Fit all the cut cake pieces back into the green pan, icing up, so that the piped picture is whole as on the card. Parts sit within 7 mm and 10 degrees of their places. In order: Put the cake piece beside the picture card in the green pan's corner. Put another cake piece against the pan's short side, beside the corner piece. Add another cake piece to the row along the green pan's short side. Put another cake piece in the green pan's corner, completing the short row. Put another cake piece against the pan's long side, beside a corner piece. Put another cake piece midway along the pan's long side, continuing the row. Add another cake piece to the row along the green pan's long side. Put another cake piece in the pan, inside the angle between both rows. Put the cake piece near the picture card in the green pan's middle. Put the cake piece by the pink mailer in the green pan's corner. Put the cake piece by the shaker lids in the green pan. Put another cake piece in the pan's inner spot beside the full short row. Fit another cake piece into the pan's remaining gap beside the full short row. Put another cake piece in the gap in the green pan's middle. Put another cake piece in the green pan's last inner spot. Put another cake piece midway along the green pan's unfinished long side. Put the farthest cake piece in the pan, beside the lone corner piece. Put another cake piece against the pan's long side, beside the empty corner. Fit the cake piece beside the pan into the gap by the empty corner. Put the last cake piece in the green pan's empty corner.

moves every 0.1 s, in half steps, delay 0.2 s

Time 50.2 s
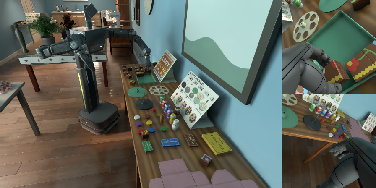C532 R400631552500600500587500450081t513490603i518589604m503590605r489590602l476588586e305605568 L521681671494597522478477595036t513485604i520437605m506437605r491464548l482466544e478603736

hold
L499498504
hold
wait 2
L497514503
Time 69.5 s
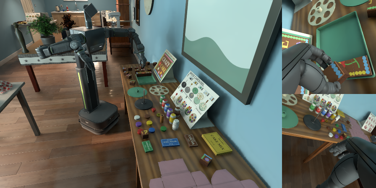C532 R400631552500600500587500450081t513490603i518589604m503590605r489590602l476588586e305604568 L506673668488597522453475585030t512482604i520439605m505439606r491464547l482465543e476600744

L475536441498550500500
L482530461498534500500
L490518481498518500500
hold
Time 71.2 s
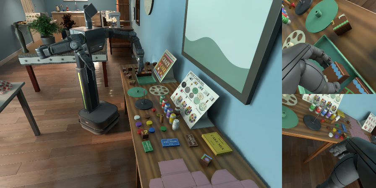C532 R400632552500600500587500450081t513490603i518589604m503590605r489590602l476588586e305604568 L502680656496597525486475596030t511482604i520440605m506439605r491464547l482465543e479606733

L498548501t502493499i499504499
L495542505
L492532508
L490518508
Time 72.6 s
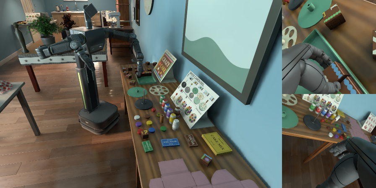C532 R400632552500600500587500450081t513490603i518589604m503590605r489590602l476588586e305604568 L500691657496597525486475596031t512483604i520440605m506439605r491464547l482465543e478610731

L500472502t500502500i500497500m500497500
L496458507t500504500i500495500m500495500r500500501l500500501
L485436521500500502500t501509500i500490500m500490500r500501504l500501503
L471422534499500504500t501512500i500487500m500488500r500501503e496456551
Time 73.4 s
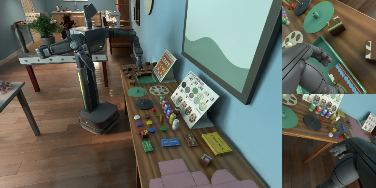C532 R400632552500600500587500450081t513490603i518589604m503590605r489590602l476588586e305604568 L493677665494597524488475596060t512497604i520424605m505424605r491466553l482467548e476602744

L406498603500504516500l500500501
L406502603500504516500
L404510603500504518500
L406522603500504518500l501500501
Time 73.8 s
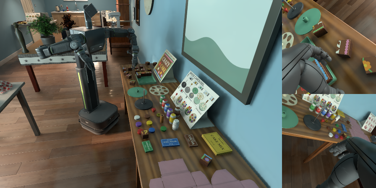C532 R400631553500600500587500450081t513490603i518589604m503590605r489590602l476588586e305604568 L477676682486596523492475597061t512498604i520424605m505424605r491466555l482467549e468601762

L409536598500504516500
L420546588499504514500
L437544567499502512500
L457536545
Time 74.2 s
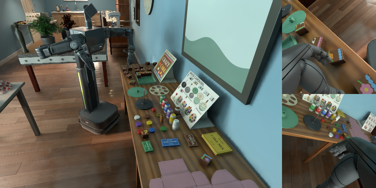C532 R400631553500600500587500450081t513490603i518589604m503590605r489590602l476588586e306604568 L463680697479595523496476597061t512498604i520424605m505424605r491466555l482467550e457602775

L476522525
hold
hold
hold
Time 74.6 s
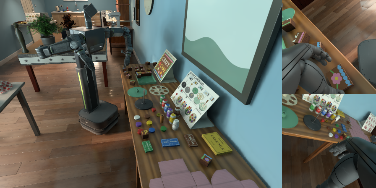C532 R400631553500600500587500450081t513490603i518589604m503590605r489590602l476588586e306604568 L456686704475594523498476597061t512498604i520424605m505424605r491466555l482467550e453602779

L499520504500502502500
L499540504e518508484
L499548504e524508477
L500540502500502498500e519510480
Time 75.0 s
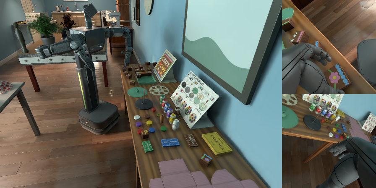C532 R400631553500600500587500450081t513490603i518589604m503590605r489590602l476588586e306604568 L456688705474594523498476597061t512498604i520424605m505424605r491466555l482467550e454603777

L498524501
hold
L498502501500500500500
hold
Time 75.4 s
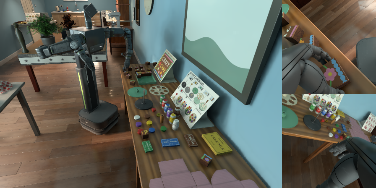C532 R400632552500600500587500450081t513490603i518589604m503590605r489590602l476588586e306604568 L456694705475594523499476597061t512498604i520424605m505424605r491466555l482467550e457604775

hold
Lt500496500i500503500m500503500
Lt500493500i500505500m500505500
Li500505500m500505500
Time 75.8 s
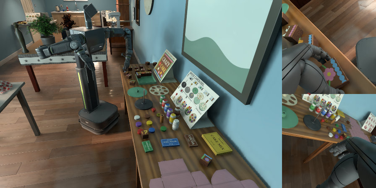C532 R400631552500600500587500450081t513490603i518589604m503590605r489590602l476588586e306604568 L456695705474594523499476597061t512497604i520424605m505424605r491466555l482467550e457604775

Lt500494500i500505500m500505500
Lt500495500i500505500m500505500
Lt500495500i500505500m500505500
Lt500497500i500501500m500501500
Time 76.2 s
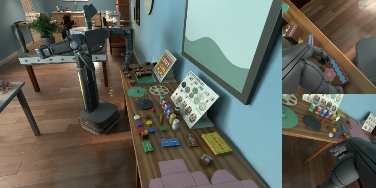C532 R400631553500600500587500450081t513490603i518589604m503590605r489590602l476588586e306604568 L456695705474594523499476597049t513491604i520430605m505430605r491466555l482467550e457604775

Lt501492500i500502500m500502500r500500498l500500499
L500496500t501490500i500502500l500500498
L500476500i500504500m500504499r500500497
L500452500i500505500m500505499l501500498
L503420495i500506500m500506499r500500498l501500498
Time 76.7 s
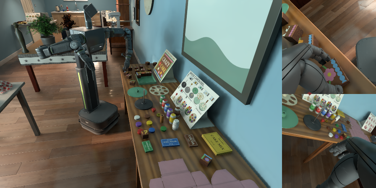C532 R400631553500600500587500450081t513490603i518589604m503590605r489590602l476588586e306604568 L456694705474594523499476597046t513488605i520430605m505430605r491466554l482467549e457604775

L509398488r500500498
L527400465500498500500t500492499r500500498l500500498
L547418441500496500500
L567450415500494502500m500503500r500500498l500500498
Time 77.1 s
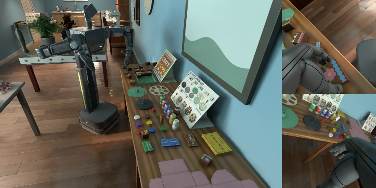C532 R400631553500600500587500450081t513490603i518589604m503590605r489590602l476588586e306604568 L457680703475594523499476597043t513488605i520432606m505432605r491466551l483467546e453600779

L581476398500492502500
L590492388500490500500e584500394
L591498384500490498500m500504499r500499498l500499499
L591498384500490498500
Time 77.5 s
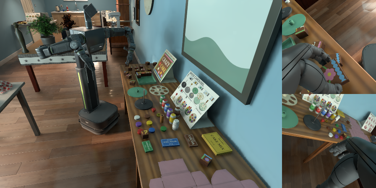C532 R400631552500600500587500450081t513490603i518589604m503590605r489590602l476588586e306604567 L469672689473594523496475597042t513487605i520432606m505432606r492466549l482467544e465600766

L590500386499492498500t500492499i499506499m500506499
L591508384499492498500
L591518386499490498500
L585530393499490498500e527528369
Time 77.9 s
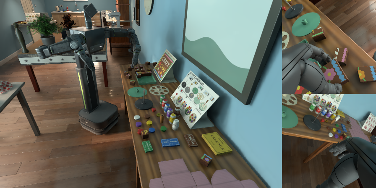C532 R400631552500600500587500450081t513490603i518589604m503590605r489590602l476588586e306604568 L485672668472593522491475596041t513487605i520433605m505433605r492465548l482466544e476602745

L576538403499492498500
L558538427499494498500
L540532452
L520520476
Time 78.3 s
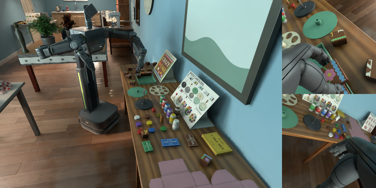C532 R400632552500600500587500450081t513490603i518589604m503590605r489590602l476588586e305604568 L500677650470593520486475596041t512487604i520434605m505433605r492465548l482466544e479607724

L508510492499498496500
L502502500
hold
hold
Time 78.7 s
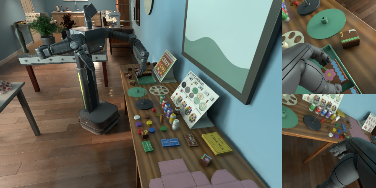C532 R400632552500600500587500450081t513490603i518589604m503590605r489590602l476588586e305604568 L504681645471594520485475596041t512487604i520434605m505433605r492465548l482466544e479610719

L500514502
L499530504498500500500t501491499i500503500m500503499r500499499l500499500
L497546503
L497550503
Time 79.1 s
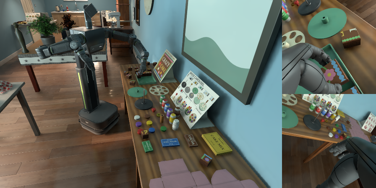C532 R400632552500600500587500450081t513490603i518589604m503590605r489590602l476588586e305604568 L504682645471594520484475596040t512487604i520434605m505433605r492465548l482466544e479611719

L493544504
L490532506
L492520506
L495510505
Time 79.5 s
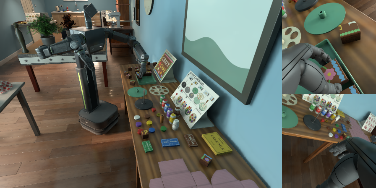C532 R400632552500600500587500450081t513490603i518589604m503590605r489590602l476588586e305604568 L503690645471594519484476596041t513486604i520433605m505433605r492464547l482465543e477616717

hold
hold
hold
hold
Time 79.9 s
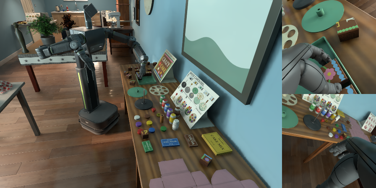C532 R399632552500600500587500450081t513490603i518589604m503590605r489590602l476588586e305604568 L503692645471594519484476596040t513485604i520433605m505432605r492464547l482465543e477616718

hold
Lt500497500i500503500m500503500
L500496502t499500500i500501500m500501500
L500492500t500501500i500499500m500499500
L499486498t500502500i500498500m500498500
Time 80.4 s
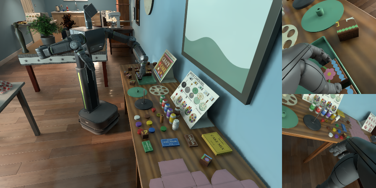C532 R400632552500600500587500450081t513490603i518589604m503590605r489590602l476588586e305604568 L503692646471594519484476596041t513486605i520432606m505432605r492464547l482465543e477616718

L498472501t500502500i500497500m500497500e505480503
L494456507500502498500t500503500i500497500m500497500e509468514
L483434519501508496500t500508500i500494500m500494500r500500502l500500501e510454535
L466422529501514494500i500496500m500496500r500501503l500502504e508448555
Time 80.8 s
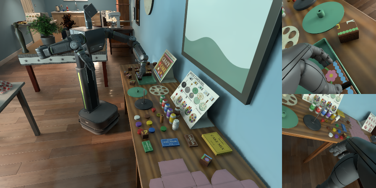C532 R400632552500600500587500450081t513490603i518589604m503590605r489590602l476588586e305604568 L502688645472594519484476596046t512488605i520430606m505429605r492464547l482465543e478613719

L442432546500524492500r500503504l500501503e504452571
L418458561501534488500r500501505l501502503e498460580
L403480574501540486500l501501503e491472582
L393494580502544484500e487476581
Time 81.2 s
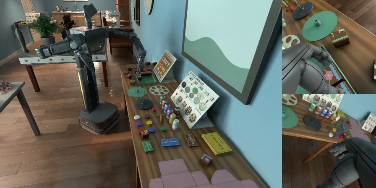C532 R400632552500600500587500450081t513490603i518589604m503590605r489590602l476588586e305604568 L492677654482596523498476597057t512495605i520426606m505426605r492467552l482467547e479605730

L390506583500546484500r500500502
L390520583498546483500l500500501
L395532578497544485500l500500501
L405542570497540487500r500500501
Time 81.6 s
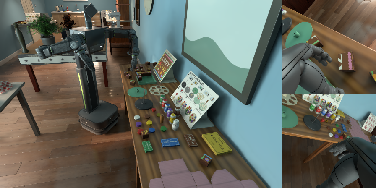C532 R400632552500600500587500450081t513490603i518589604m503590605r489590602l476588586e306605568 L475678668500597525521476595057t512496605i520426606m505426605r492466555l482467549e476602745

L426542554498530491500
L450534538499520496500
L473520520499512498500
hold
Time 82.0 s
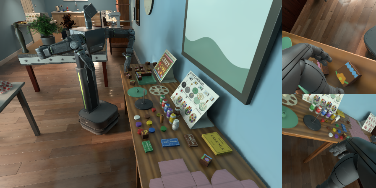C532 R400631553500600500587500450081t513490603i518589604m503590605r489590602l476588586e306605568 L464685676509597523534475591057t512496605i520426606m505426605r492466555l482467550e473605752

L495502503500502500500
hold
hold
L500520502t500497500i500502500m500503500
L501540504i500501500m500501500e505512481
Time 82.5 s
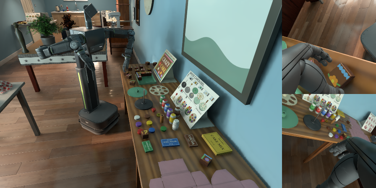C532 R400632552500600500587500450081t513490603i518589604m503590605r489590602l476588586e306605568 L462686677510597523537475590057t512496605i520426606m505426605r492466555l482467550e472605753

L499546504502500500500t500492500i500503500m500504500r500500498l500500499e507512481
L499540504t501500500i500499500m500501500r499500500l501500500e504516484
L498524501t500496500i500502500m500503500r500500499e502512490
Lt500502500m500501500r500500501l500500501
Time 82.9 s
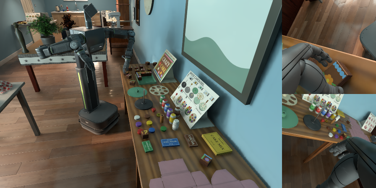C532 R400632552500600500587500450081t513490603i518589604m503590605r489590602l476588586e306604568 L462693677509597524537475590050t513490605i520428606m505429605r492466554l482467549e473607750

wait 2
Lt500497500i500502500m500503500
Lt500495500i500504500m500505500
Li500505500m500505500
Lt500496500i500505500m500505500
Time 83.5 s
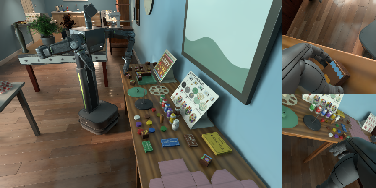C532 R400632552500600500587500450081t513490603i518589604m503590605r489590602l476588586e306604568 L462694677509597524537475589048t513491605i520430606m505431606r492466555l482467550e473608750

Lt500496500i500505500m500505500
Lt500496500i500505500m500506500
Lt500501500i500506500m500501500
Lt500499500i500501500m500501500
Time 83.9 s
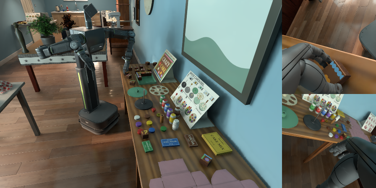C532 R400632552500600500587500450081t513490603i518589604m503590605r489590602l476588586e306604568 L462694677509597524537475589037t513486605i520436606m505437606r492466555l482467550e473608750

Lt500494499i500502499m500503499l500500499
Lt501489498i500502499m500505498r500500497l501500498
L500496502i499503499
L500476502i499504500m500505499l501500498
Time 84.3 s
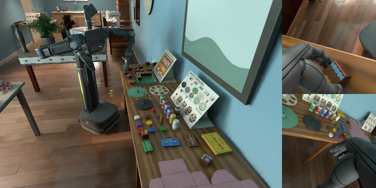C532 R400632552500600500587500450081t513490603i518589604m503590605r489590602l476588586e306604568 L462694677509597524537475589036t513486605i520438605m505438606r492466555l482467550e473608750

L500452500t500493499i499505499r500500498l501500498
L505420497500498500500r500500498
L511398488500496500500r500500498l500500498
L532400470500488500500
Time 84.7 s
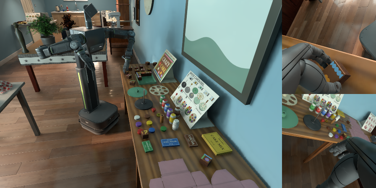C532 R400632552500600500587500450081t513490603i518589604m503590605r489590602l476588586e306604568 L463687677509597523536475590032t513484604i519439605m505439605r492466552l483467547e473605752

L551418448500482500500t500493499i500503500r500500498l500500498
L575448427500474500500e525476444
L590474412500470500500e530486423
Re500500500 L599490404500466500500t500492499i500504499m500505498r500499499l500499499e530496408
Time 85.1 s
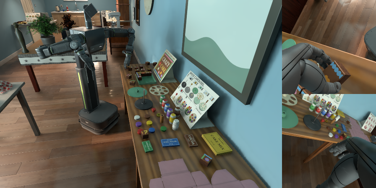C532 R399631553500600500587500450081t513490603i518589604m503590605r489590602l476588586e306604568 L470673669507597524528475593032t513484604i520439605m505439605r492467550l482467545e475600749

L601498401498464500500e525506403
L601506401499464498500e519514393
L599518402499464498500e511522392
L594528407499466498500r499499499l500499499e505528390
